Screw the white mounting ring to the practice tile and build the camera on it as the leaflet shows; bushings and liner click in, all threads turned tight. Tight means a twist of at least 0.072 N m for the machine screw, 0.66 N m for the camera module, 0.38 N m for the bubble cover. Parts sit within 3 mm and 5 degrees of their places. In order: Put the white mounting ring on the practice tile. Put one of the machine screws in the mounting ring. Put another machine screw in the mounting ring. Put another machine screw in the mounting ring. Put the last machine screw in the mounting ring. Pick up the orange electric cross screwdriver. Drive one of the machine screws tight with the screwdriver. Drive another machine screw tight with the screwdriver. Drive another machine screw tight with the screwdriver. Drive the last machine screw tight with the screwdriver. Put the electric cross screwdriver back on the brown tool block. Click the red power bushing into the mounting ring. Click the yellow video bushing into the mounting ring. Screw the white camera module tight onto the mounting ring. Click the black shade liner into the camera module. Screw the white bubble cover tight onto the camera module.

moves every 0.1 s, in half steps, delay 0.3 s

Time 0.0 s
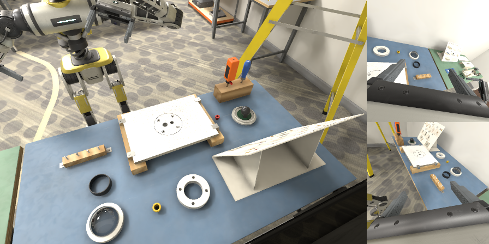C550 R348612384585550481501463407110e266637428 L440576401484535408404473507110e490600492

hold
B500500505
B500500516
B500500532
R502500501 L502500501 B500500546
B500500558
R502500501 L501500503 B500500565
L501500503 B500500569
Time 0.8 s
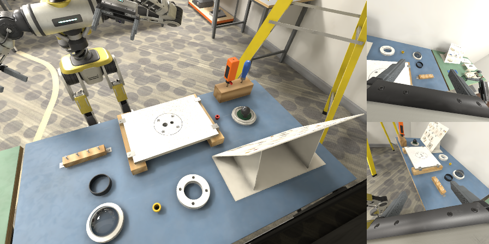C550 R355612383586550487507463407110e269637423 L446576406490535407404473500110e490600499

B500500569
B500500565
B500500557
B500500546
B500500533
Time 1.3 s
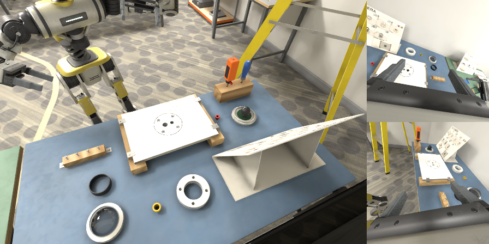C550 R381612384587550506528463411110e289637403 L464576428512535407406473478110e485600530

L499500497 B500500517
R498500499 B504500509
L499500497 B513500516
B525501532
B537502547
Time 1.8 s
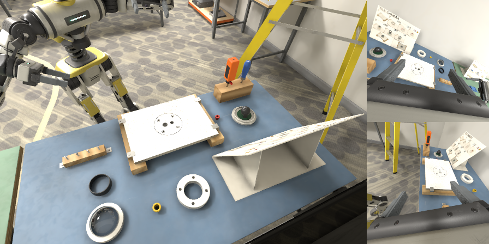C550 R398612389585550520541463417110e304637392 L473576444526535410411473464110e478600549

B546502558
R504500499 L504502501 B551503565
B553503568
L501500503 B551503566
B546503559
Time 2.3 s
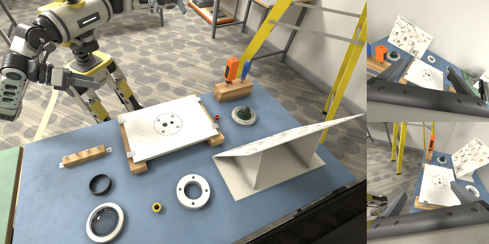C550 R429612386580550533554463424110e331637377 L494576452540535415417473450110e482600555

B537502548
B526501535
L496498499 B514500519
R494498498 B505500503
L497498497 B503500488
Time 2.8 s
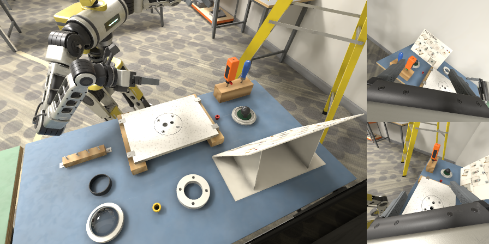C550 R470612389572550549568463437110e381637359 L520577468556535425430473434110e487600568

B508500476
R501502498 B514500466
B519499456
L501500498 B523499446
R499500497 B526498438
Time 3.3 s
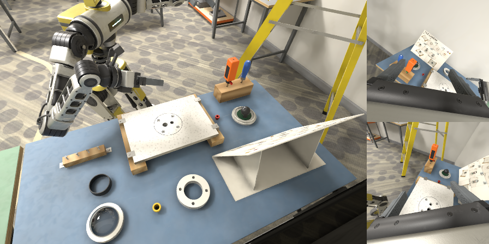C550 R474612386573550548567463436110e386637358 L525576464555535424428473435110e492600566

B529498431
B531498427
L499500497 B531498424
B531498424
R498500499 B531498425
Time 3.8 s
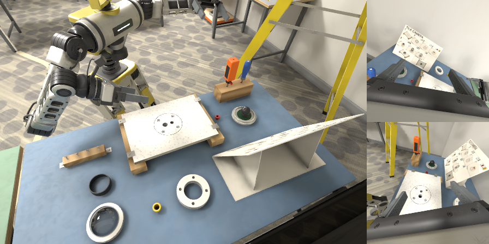C550 R466612369581550532553463424110e373637359 L532576435539535415417473451110e522599539

B530498427
B527498432
L499500502 B524498439
R499500502 B521499447
B518499456
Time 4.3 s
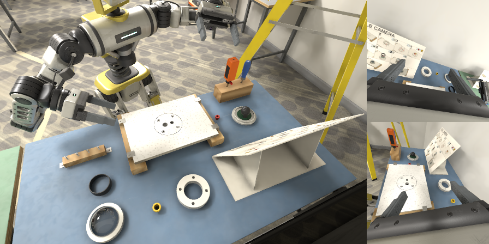C550 R447612346587550506527463411110e357638365 L531576388511535407406473479110e551599495

R502500501 B514500467
B509500479
L501498503 B504500491
R501498503 L502498505
hold
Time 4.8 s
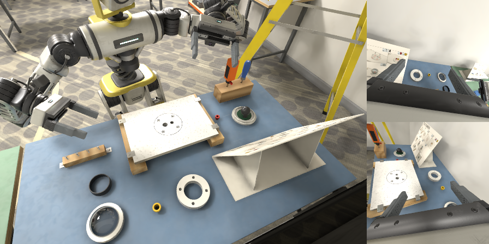C550 R434612337586550491512463408110e348638371 L524577364495535407404473495110e563599462

R502500501
hold
hold
hold
R510508495502504501496
R523516489504510501484
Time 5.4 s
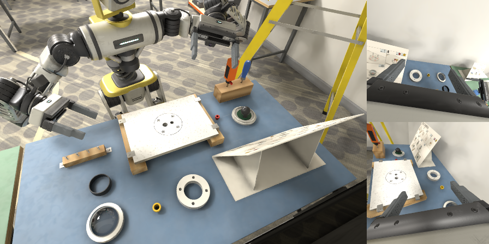C550 R434612337586550490511463408110e347637372 L524576364494535407404473496110e563599460

R544528480506516502500
R562538471508522503485
R575544464511528504500e527492461
R581546459512532502485e553504453
R585546459512534502500e574522455
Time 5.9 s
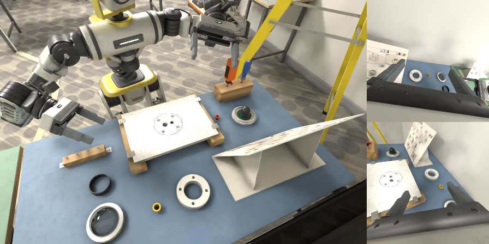C550 R441617333584551484503466406081e347636370 L523576363494535407404473496110e563599460

R585544459513534500489e590534463
R587544459513532500500e601538473
R587548459513532500497
R585548461513534498500
R584550463513534498500
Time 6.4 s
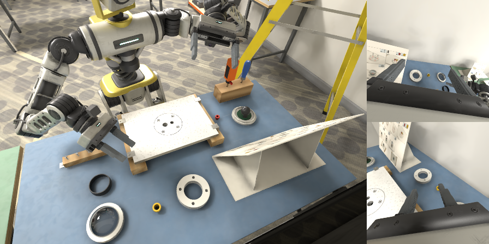C550 R463629322576556467475477406053e363639359 L523576363494535407404473496110e563599460

R581554464513534498500
R580560463513534498500
R574564465512534496500
R570568470512534496500e554482486
R560570477510530495500e522448451
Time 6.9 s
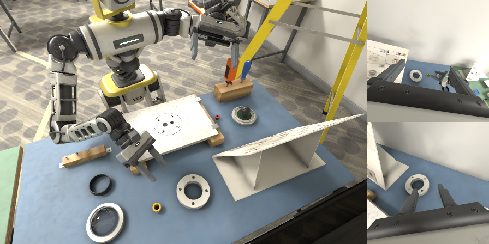C550 R484642312565560454450488414050e391647357 L523576363494535407404473496110e563599460

R542566477508528495500e512438445
R525550484508520496500e514454462
R512530490505512498500e509472480
R504516495e503486491
hold
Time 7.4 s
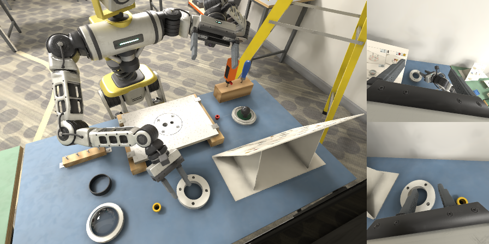C550 R501660305552563443427498431050e404640351 L523576363494535407404473496110e563599460

hold
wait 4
R501508498
R504516495
R505530493e505494498
R505540491e503488492
